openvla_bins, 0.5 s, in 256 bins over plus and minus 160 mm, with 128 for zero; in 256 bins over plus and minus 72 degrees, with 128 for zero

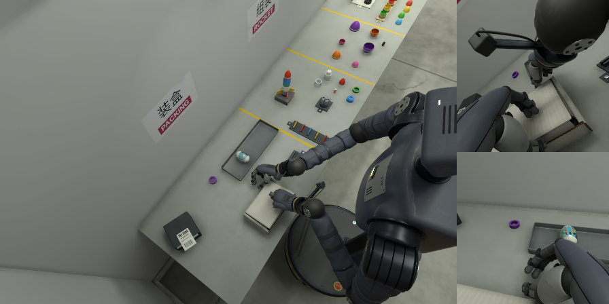R 131 147 1252, -33 75 58, -70 -60 38, 12, tips 15 32 125, 23 59 125, 6 58 125, -9 40 66, -22 39 59. L 227 211 1155, 3 42 91, 81 53 -27, 40, tips 15 -20 124, 24 -74 125, 7 -76 125, -10 -41 63, -21 -40 57. Camera 2030, -9 -45 -89

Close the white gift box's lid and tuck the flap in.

128 128 128 128 128 128 23 128 131 127 128 128 128 128 128 128 128 128 128 128 128 128 131 134 139 117 142 122 103 129 131 129 128 129 128 128 128 128 128 129 130 128 129 129
